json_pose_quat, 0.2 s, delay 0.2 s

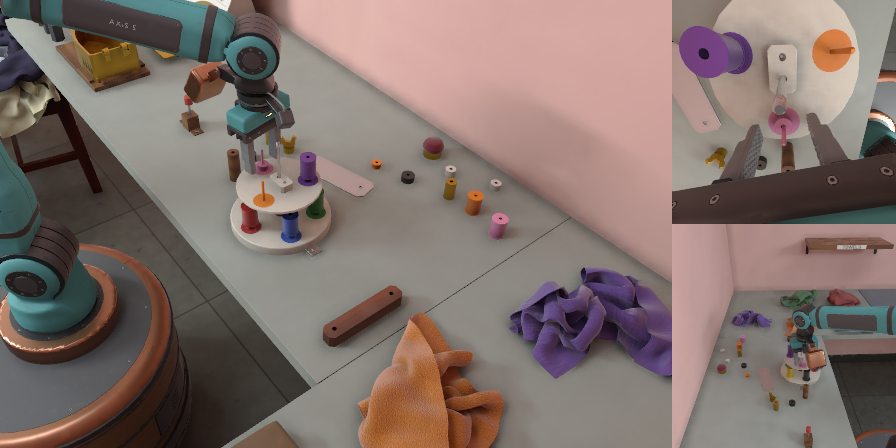R 463 -277 111, 0 0 -100, -97 -25 0, 52. Base. Camera 28 -1089 817, 44 58 -69, 82 -58 3
{"arm": {"position": [0.463, -0.277, 0.111], "rotation": [0.001, -0.791, 0.612, -0.002], "gripper": 0.052}, "base": [0.000, 0.000, 0.000]}

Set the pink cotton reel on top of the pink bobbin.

{"arm": {"position": [0.481, -0.294, 0.201]}}
